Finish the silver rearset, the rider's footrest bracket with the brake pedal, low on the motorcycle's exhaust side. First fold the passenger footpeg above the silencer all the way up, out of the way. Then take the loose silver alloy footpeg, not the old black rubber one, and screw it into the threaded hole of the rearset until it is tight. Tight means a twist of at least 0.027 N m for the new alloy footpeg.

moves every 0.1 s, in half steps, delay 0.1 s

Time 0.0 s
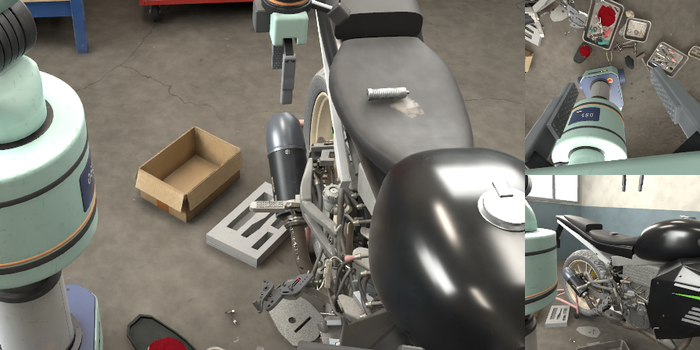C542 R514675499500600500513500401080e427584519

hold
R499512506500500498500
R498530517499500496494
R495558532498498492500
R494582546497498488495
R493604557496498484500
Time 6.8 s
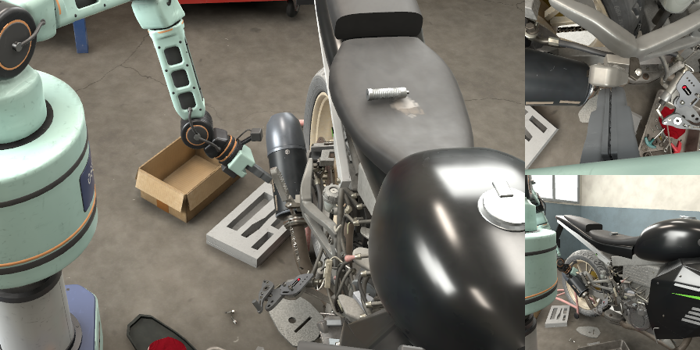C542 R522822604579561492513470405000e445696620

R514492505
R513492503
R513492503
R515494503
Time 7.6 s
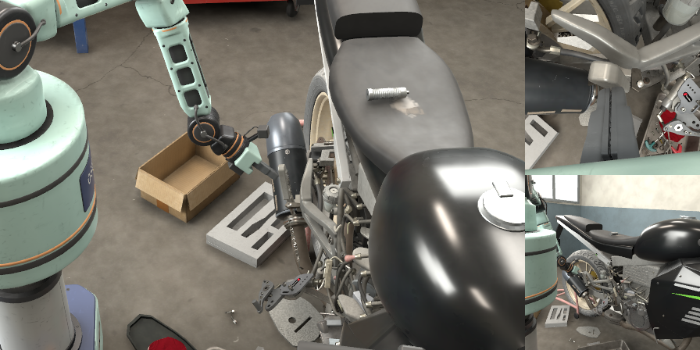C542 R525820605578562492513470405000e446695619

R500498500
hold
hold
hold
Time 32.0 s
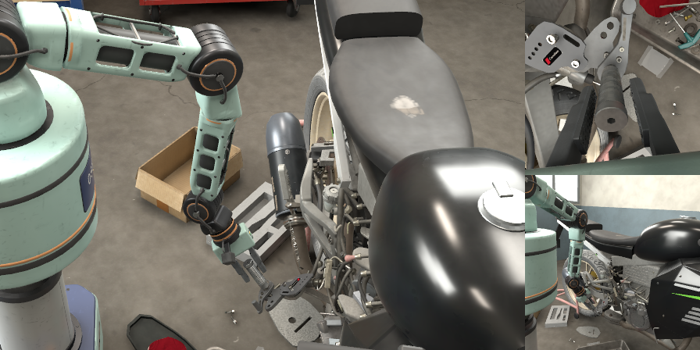C542 R512856560554582480421540454034e481712575

R500498500413370533500
R500498500413370533500e398528627
R500498500413368533500
R502496501413368533500
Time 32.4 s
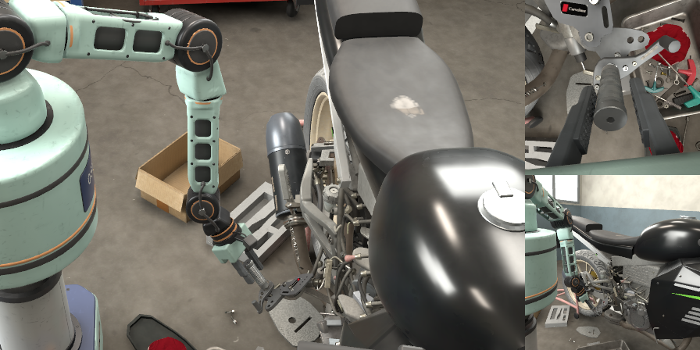C542 R512856560554582480468497405034e468715594

R502498500413370533500
R502496501413370533500
R500498500413370533500
R502498500413370533500
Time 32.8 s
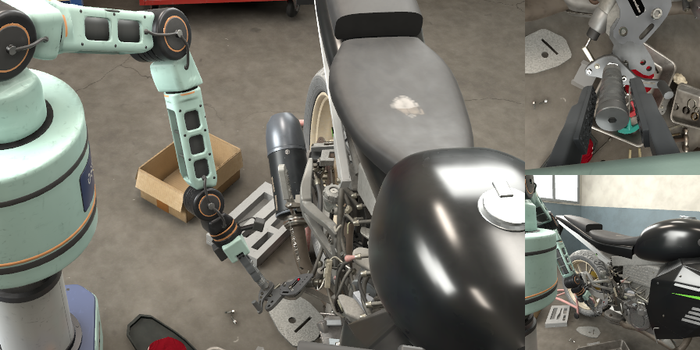C542 R512856560553582480544452424034e452722605

R500498500413370533500
R500498500415370532500
R500498500415368532500
R500498500415370532500e432542510
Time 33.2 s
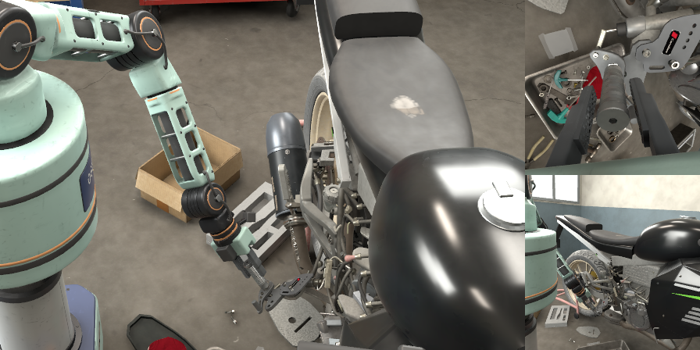C542 R512856560554582480583444494034e439730609

R500498500413370533500e454530505
R500498500413370533486e476516502
R500498500413368533500e490506500
R500500500416370534500e498504500
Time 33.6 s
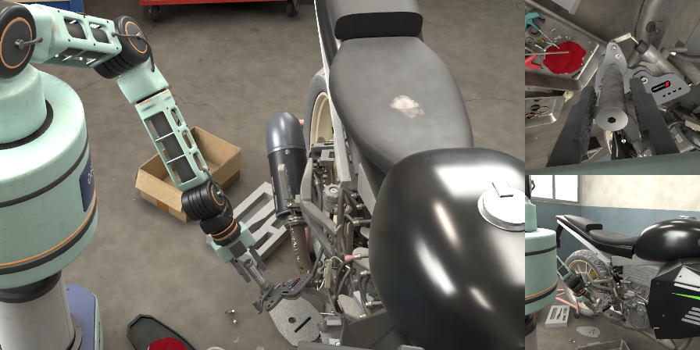C542 R512856560554582479573467560034e433733610

R500500498432396526500e500502500
R500500500455432519500
hold
hold
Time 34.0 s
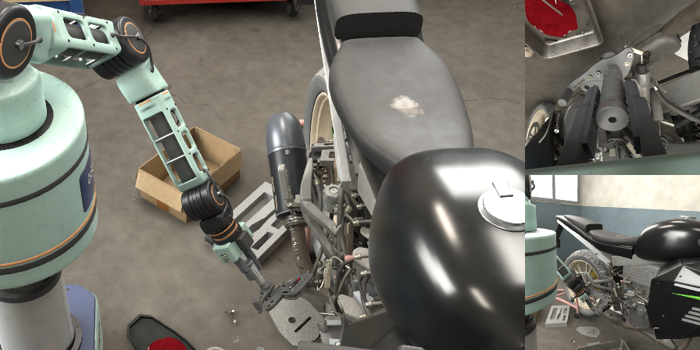C542 R512856560554582479539498592023e433733610

R500500498498496500495
hold
hold
hold
R500500498524538490500
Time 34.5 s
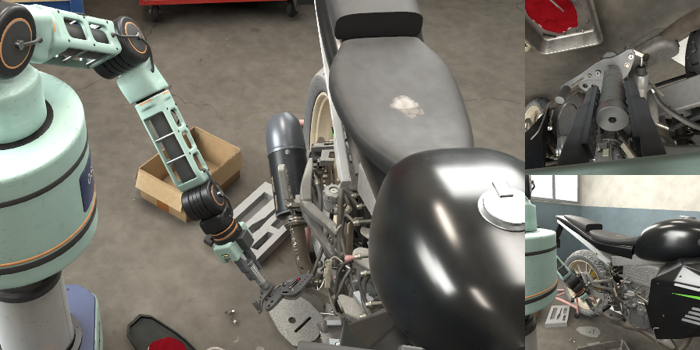C542 R512856560554582479538498592023e433733610

R500500498549576480500
R500500498572610473500
R500500498581624469500
R500500498585630468500
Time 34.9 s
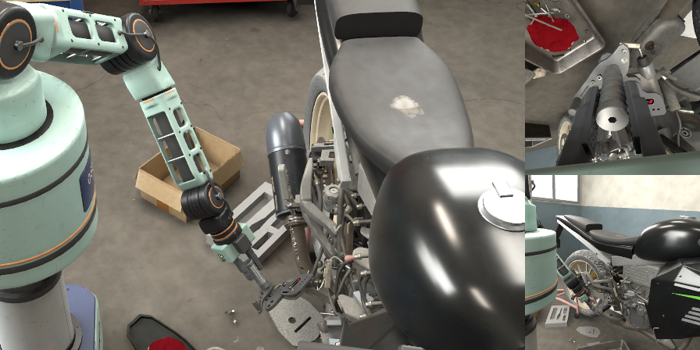C542 R512856560554582480571469563023e440729609

R500498500585632468500
R500498500587632467500
R500498500585632468500
R500498500585632468500
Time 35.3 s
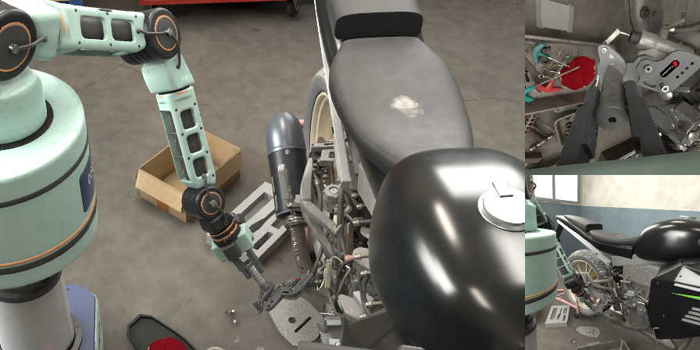C542 R512856560554582480581443488023e454722604

R500498500585632468500
R500498500587632467500
R500498500587632467500
R502498500586630465500
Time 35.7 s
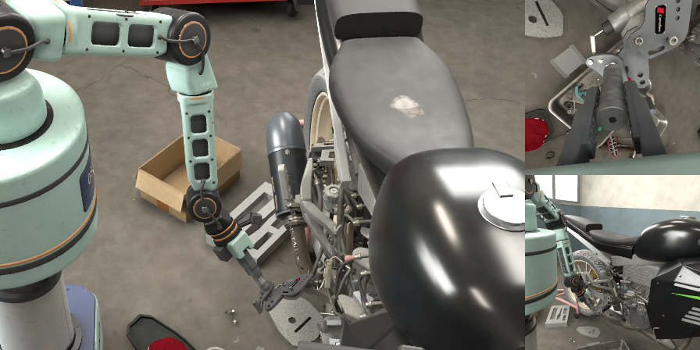C542 R512856560553582479531458414023e470715591

R502498500586630465500
R502498500584630466500
R502498500584632466500
R502498500585632468500
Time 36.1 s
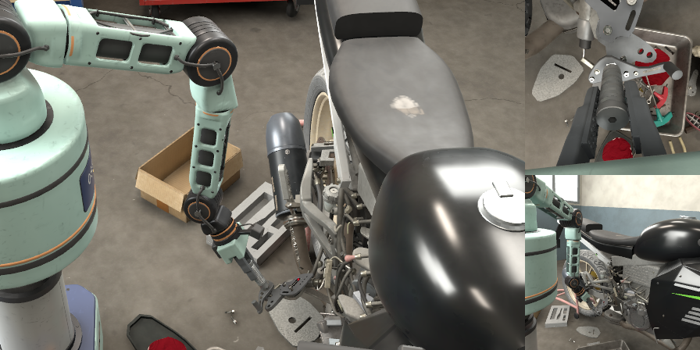C542 R512856560554582479463501407023e482712572

R502498500586632465500
R500498500586630465500e528528348
R500498498586630465500
R500500498587630467500
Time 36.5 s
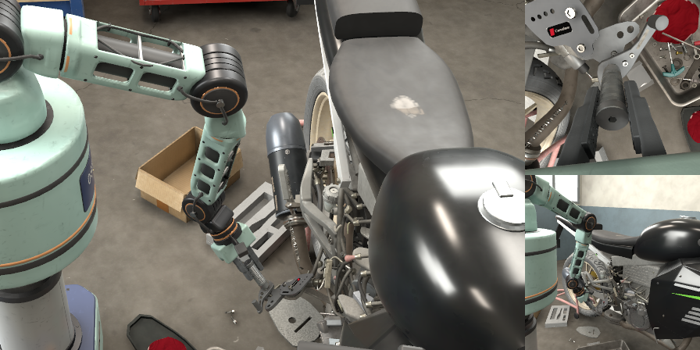C542 R512856560554582479422539451023e488715550

R500500498587632467500
R500500500587632467500
R500500500585632468500
R500500500585630468500e461562386
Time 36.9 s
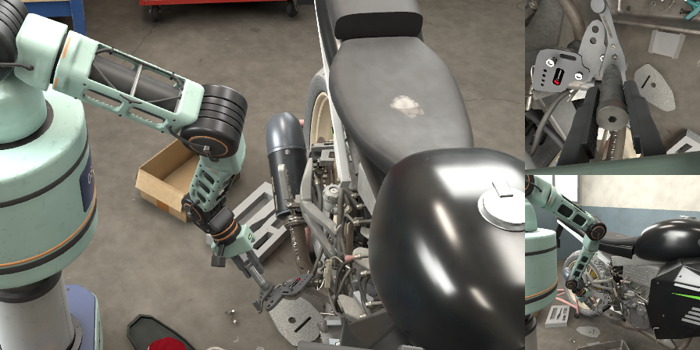C542 R512856560553582479428557539023e486723529

R500500500582628466500e468546425
R500500500582626466500e480526458
R502500500581624467500e490512484
R500500500581624467500e497502497
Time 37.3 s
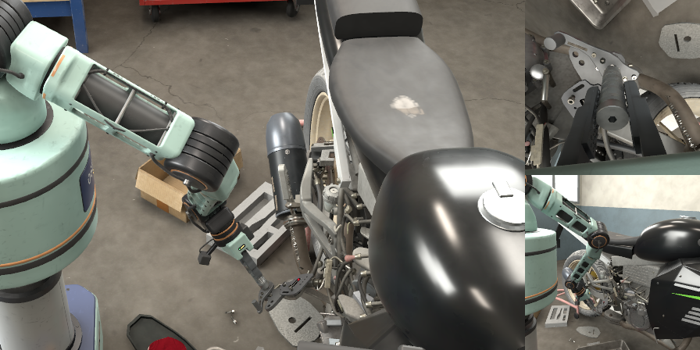C542 R512856560554582480480536591023e482729519

R500500498579624469511e496506491
R500500498547574481500
R500500498500502500500
R500500500457434516500e534452584
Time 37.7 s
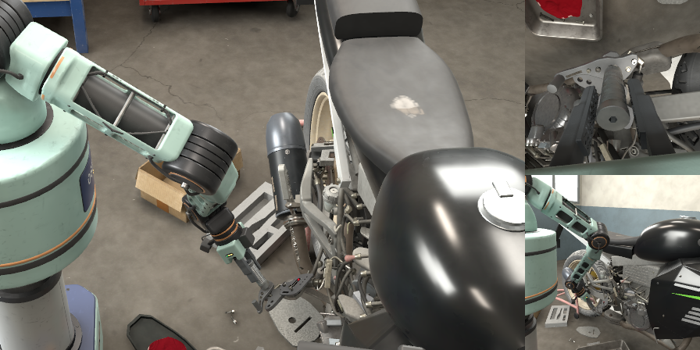C542 R512856560553582479519512597034e482729519

R500498502430394527500
R500498500419376531500
R500498500415372532500
R500498500414370535500
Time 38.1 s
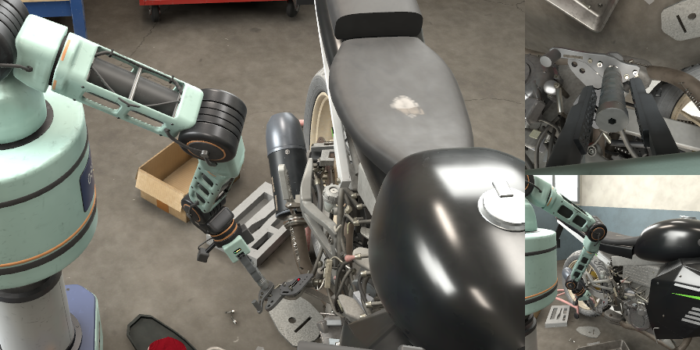C542 R512856560554582480461546580034e487720537

R502498500414370535500
R502496500414370535500
R502496500414368535500
R502496500413368533500e460480651
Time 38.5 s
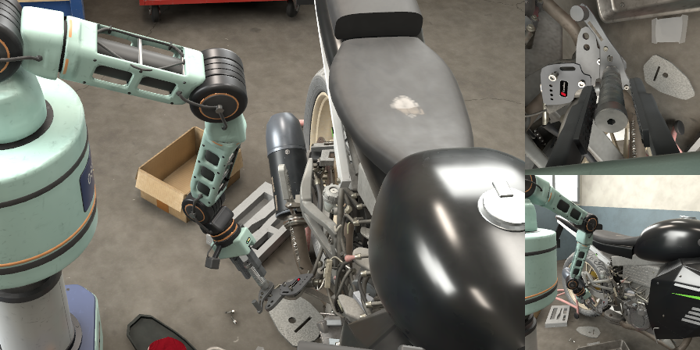C542 R512856560554582480419556513034e487714558

R502496500413368533500
R502498500413370533500
R502498500413370533500
R500498500413370533500
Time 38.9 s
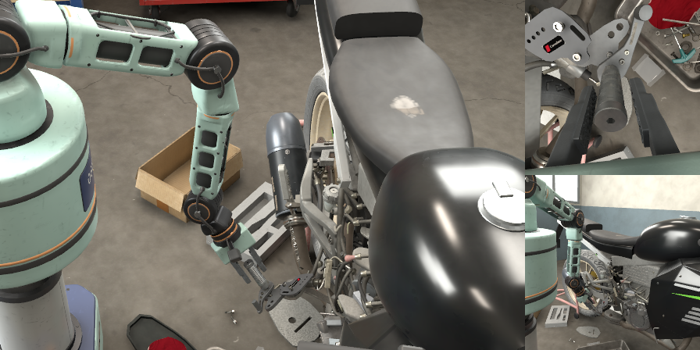C542 R512856560554582480429531437034e478713580

R500498502413370533500e402526626
R500496502413370533500
R502496501413370533500
R502496500413370533500
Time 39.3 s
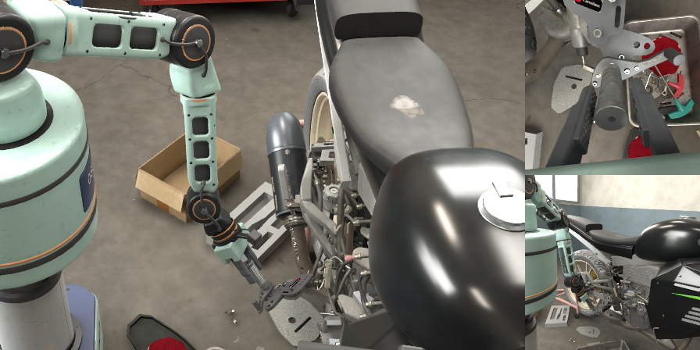C542 R512856560554582480485485402034e464717597

R502496500413368533500
R500498498413370533500
R500498500413370533500
R500498500413370533500
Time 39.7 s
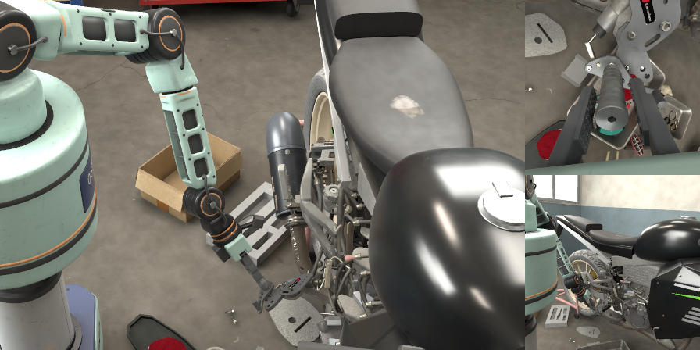C542 R512856560554582480551449431034e449724606

R500498500413370533500
R500498500413370533500
R502498500413370533500e430544510
R502498500414370535500e454530505
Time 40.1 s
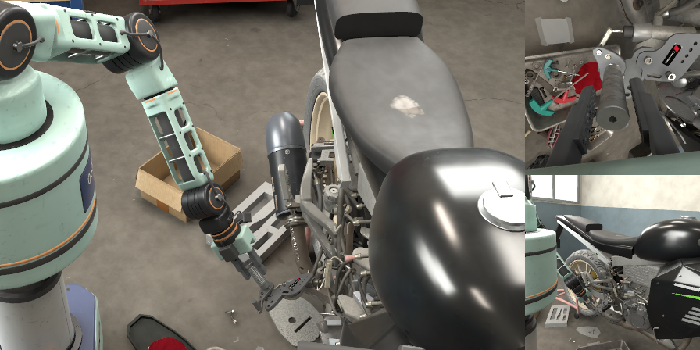C542 R512856560554582479584448515034e436732610

R502500500416370534487e477516499
R500500500416368534500e492506500
R498500500416370534500e498502499
R498500500432394526500e498500500
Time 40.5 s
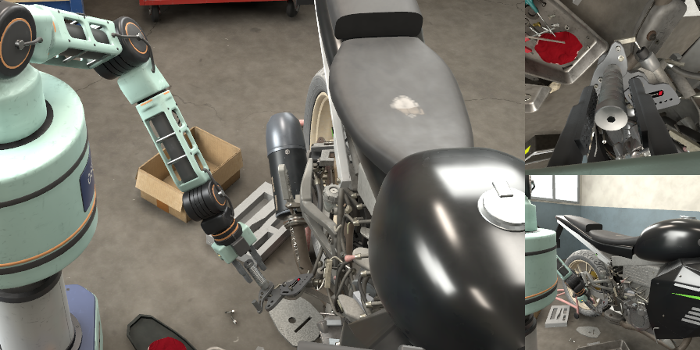C542 R512856560553582479563478575024e433734610

R500498500455432517494
hold
hold
hold
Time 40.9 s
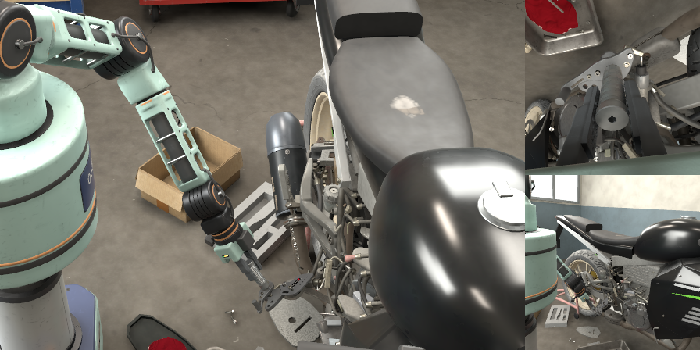C542 R513856560554582479539498592023e433734610

hold
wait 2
R498500499524538490500
R498500499549576480500
R498500499571608471500
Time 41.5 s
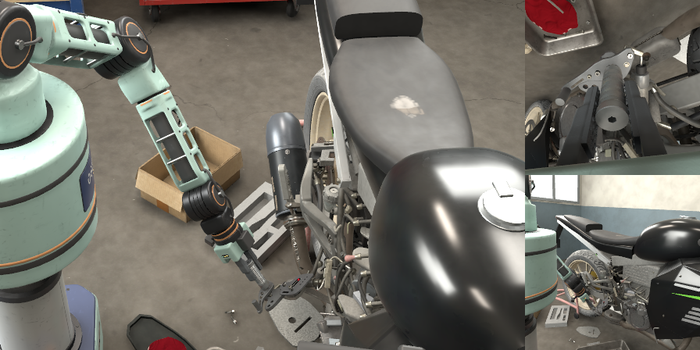C542 R513856560554582479555485582023e435732610

R498500500581624469500
R498500500585630468500
R498500500587632467500
R498498500587632467500e603446455
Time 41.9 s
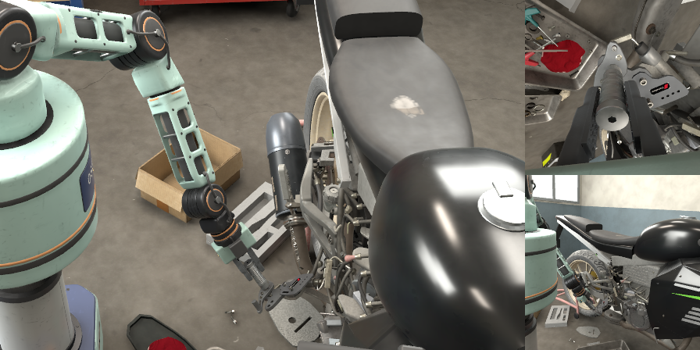C542 R512856560554582480583452528023e446726607

R500498500587632467500
R500498500585632468500
R500498498585632468500
R500498498585632468500
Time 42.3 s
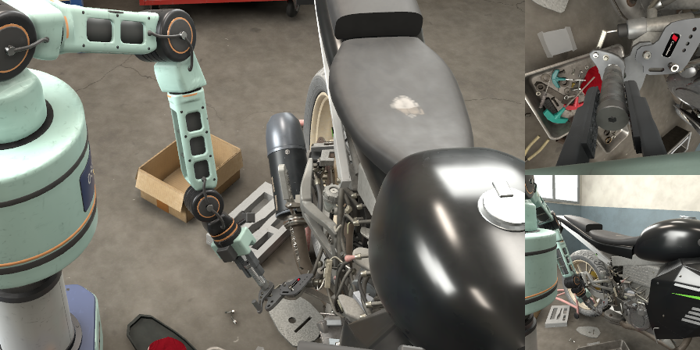C542 R512856560554582479566444450023e462718598

R500498500587632467500
R500498500587632467500
R500498500586632465500
R500498500584632466500
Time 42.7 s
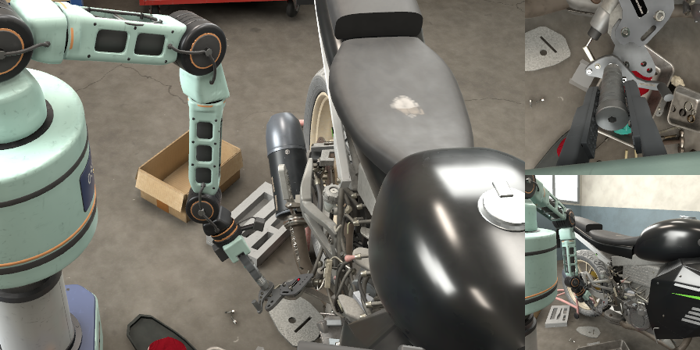C542 R512856560554582480497478403023e477713581

R501496498584632466500
R501496498584632466500
R500498498586632465500e540518347
R500498500586630465500
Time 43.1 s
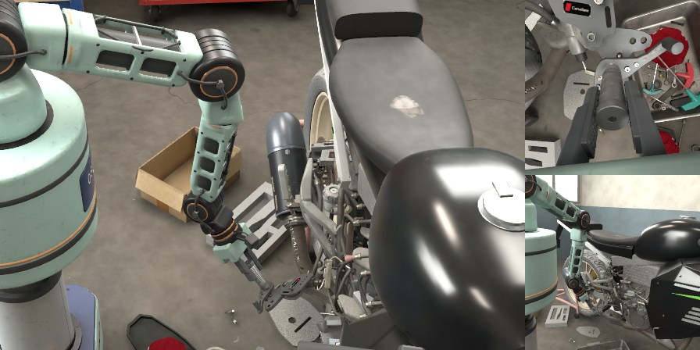C542 R512856560554582479441518421023e486713561

R500498500586630465500
R500498500587630467500
R500500500587632467500
R500500500587632467500
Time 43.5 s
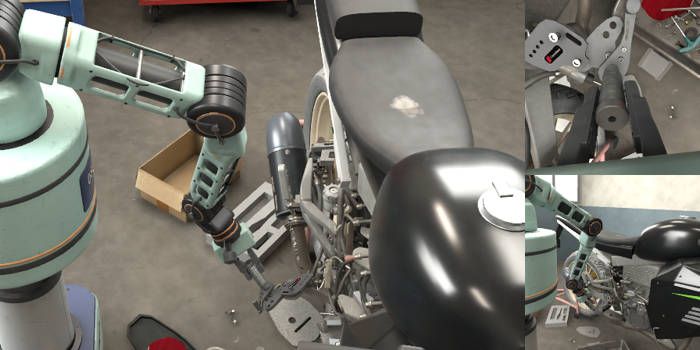C542 R513856560554582479416555499023e488719539

R500500498587632467500
R500500498585630468500e458562384
R500500498582628466500e468546423
R500500500582626466500e480526458
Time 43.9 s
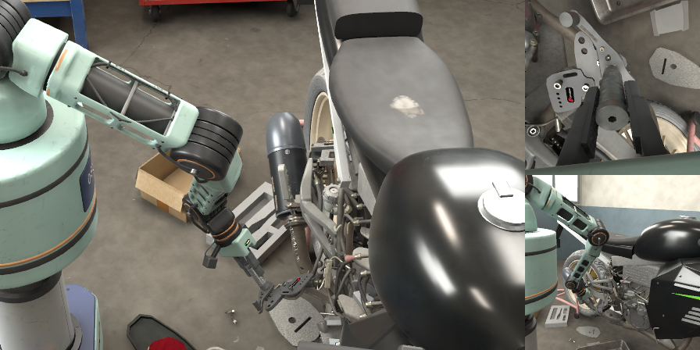C542 R513856560553582479444553564023e483728521

R500500500582626466500e490512482
R500500500581626467500e497504497
R500500500579624467511e494508491
R498500500547572481500
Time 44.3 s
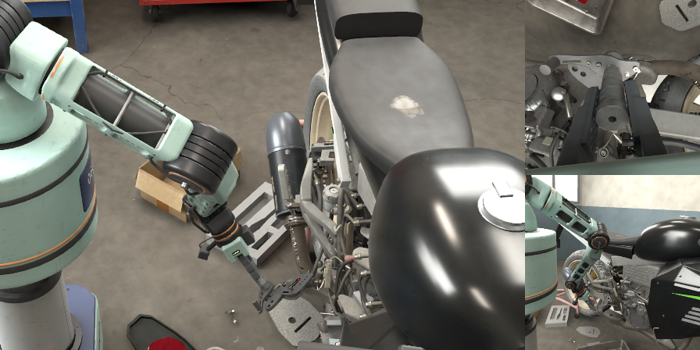C542 R513856560553582479513516598023e482729518

R498500500500502500500e520474542
R498498499457434516500e536450584
R498498500430394527500
R500498500419376531500
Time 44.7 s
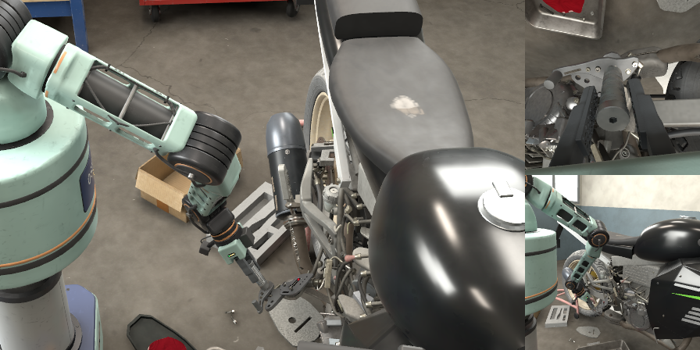C542 R512856560554582480494528596034e485724527

R502498500415370532500
R502498500413370533500
R502498500413370533500
R502496500414370535500
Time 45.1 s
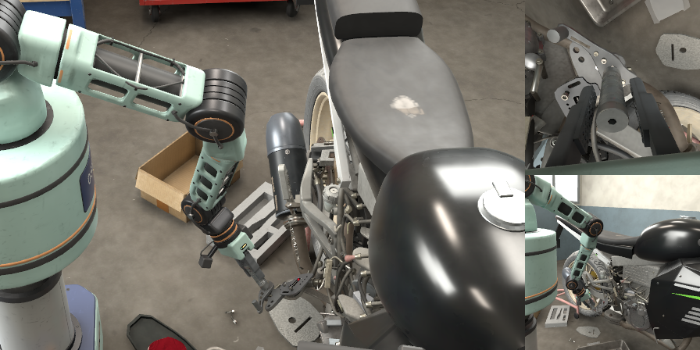C542 R512856560554582480435556551034e488717547

R502496500414368535500
R502496500414368535500
R500498500413368533500
R500498502413370533500
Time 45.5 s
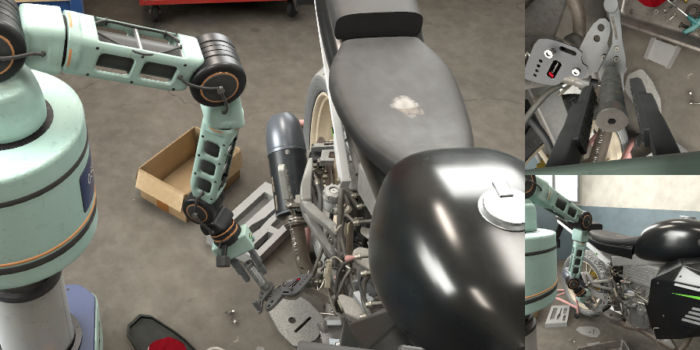C542 R512856560554582480417548473034e484713568

R500498500413370533500e421508646
R502498500413370533500
R502496500413368533500
R502496501413368533500
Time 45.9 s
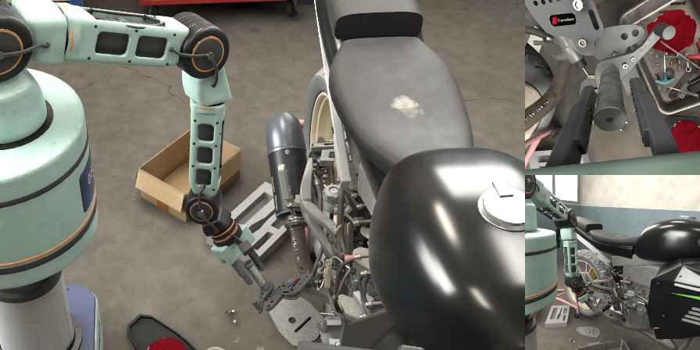C542 R512856560554582480461503408034e472714589

R502496501413370533500
R500498500413370533500
R502498500413370533500
R500498500413370533500
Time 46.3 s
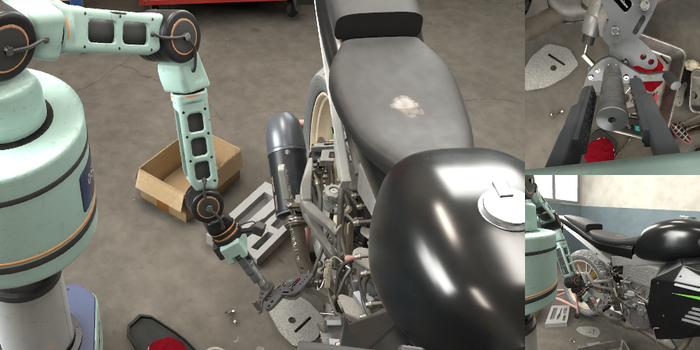C542 R512856560553582480528460413034e456721602

R500498500413368533500
R500498500413368533500
R500498498413370533500
R500498498415370532500
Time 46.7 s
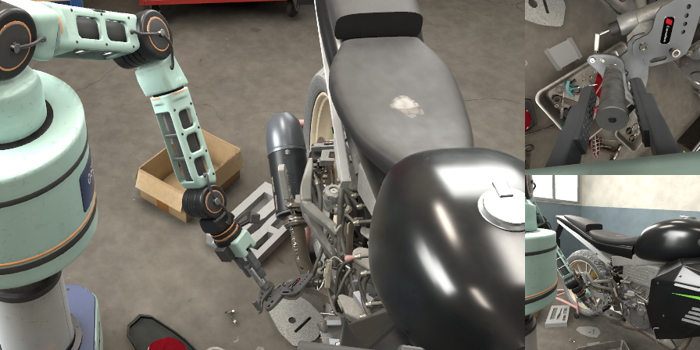C542 R512856560554582479578443475034e442728608

R502498500415370532500e430542510
R502498500415370532500e454528505
R500498500413370533486e476516502
R500498500413370533500e490506502
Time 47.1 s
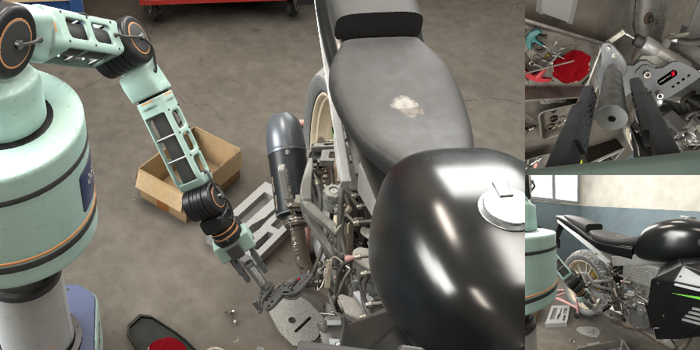C542 R513856560554582479580458543034e434733609

R500500500415370532500e496502501
R500500500432396526500
R500500500455432519495
R500500500478466509500
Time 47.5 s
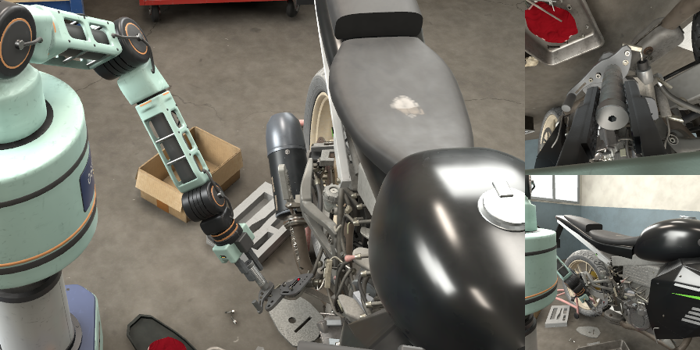C542 R513856560554582479544494590023e433734610

hold
hold
hold
hold
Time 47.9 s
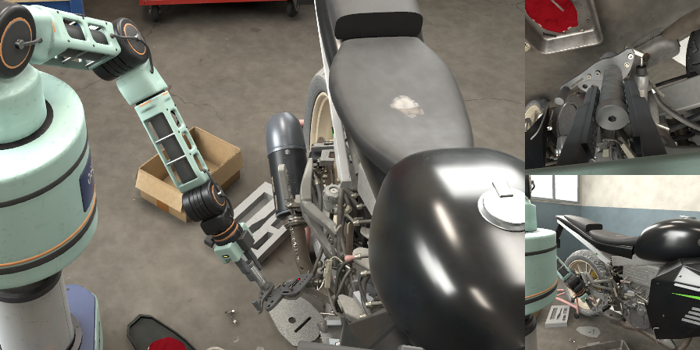C542 R513856560554582479538498592023e433734610

hold
hold
hold
Re510496498
R500502500
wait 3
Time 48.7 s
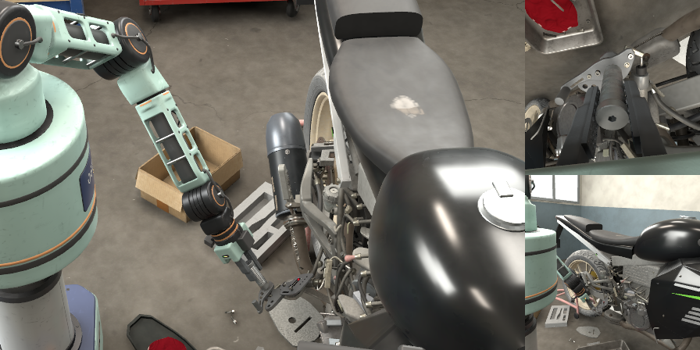C542 R513856560554582479539498592023e433734610

hold
R500502498524538490500
R500502500551574480500
R500502500572608473500
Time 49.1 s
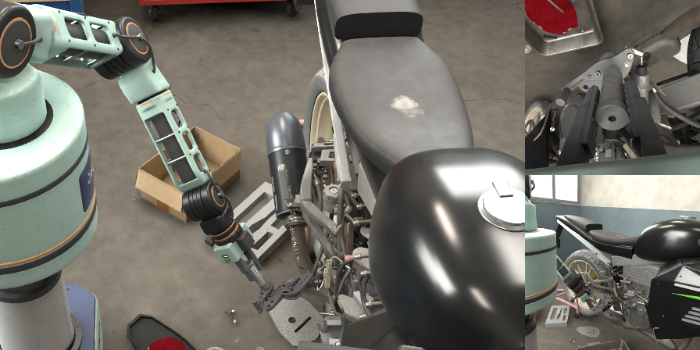C542 R513856560554582479555485582023e435732609

R500502500581624469500
R500502500585630468500
R500502498587632467500
R501500498587634467500e606444453
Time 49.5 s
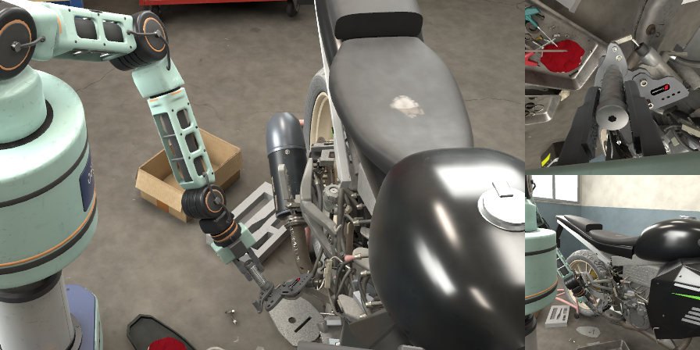C542 R512856560554582480583452529023e447726607

R501500498587634467500
R501500498587634467500
R501500498587632467500
R501500498587632467500
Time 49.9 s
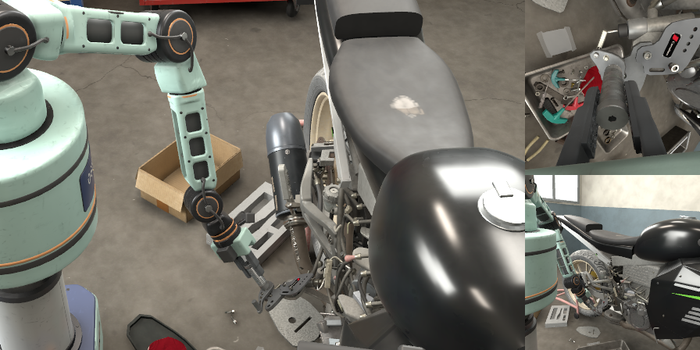C542 R512856560555581479566443450023e462718598

R501500498587632469500
R501500498587632469500
R502500500587632467500
R504498499587632467500
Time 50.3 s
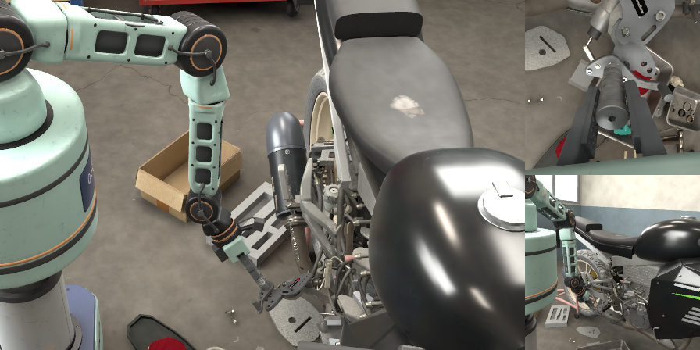C542 R512857560553582479498477403023e478713581

R504498499586632465500
R503498497586634465500
R503498497586634465500
R503498497586634465500
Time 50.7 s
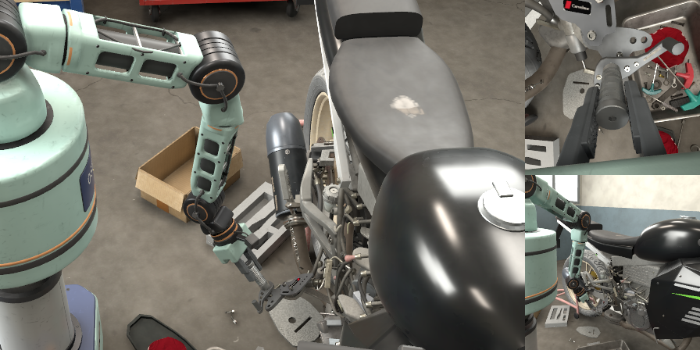C542 R512857560554582479436523427023e486714559

R501500498586632465500e511540345
R501500498586632465500
R501500498586632465500
R501500498587634467500
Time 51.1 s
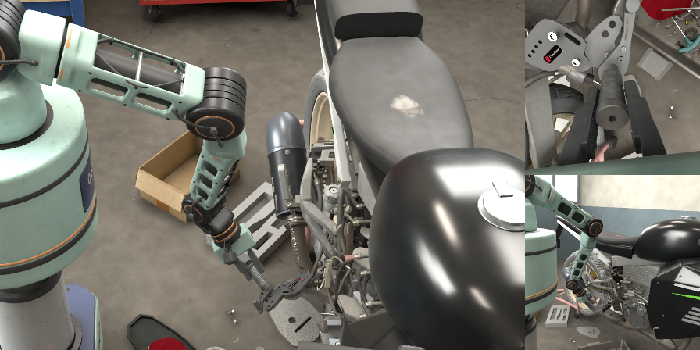C542 R513856560554582479416553488023e487720537

R501500498587632467500
R501500498587632467500e464554400
R502500500585630468500e472538435
R502500500585628468500e487516470
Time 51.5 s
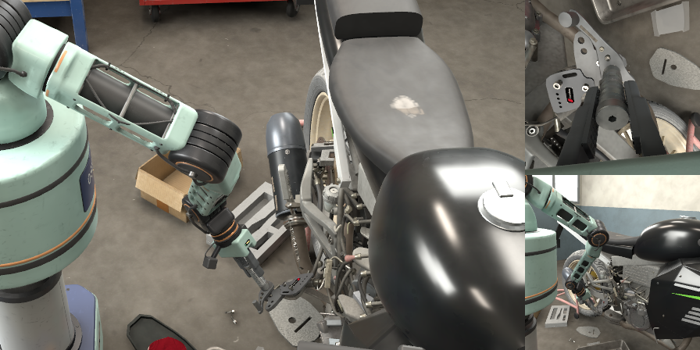C542 R513856560553582479450551570023e483728521

R502500500582626466500e492510485
R500500500582626466500e498502499
R500500500581624467511e488514482
R500500500547574481500
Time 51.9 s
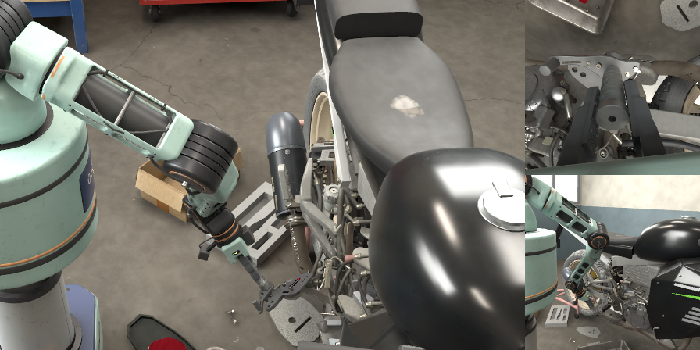C542 R513856560554582479513516598023e482729519

R500502500500502500500
R500500500457434516500
R500500500430392527500
R500498500419376531500
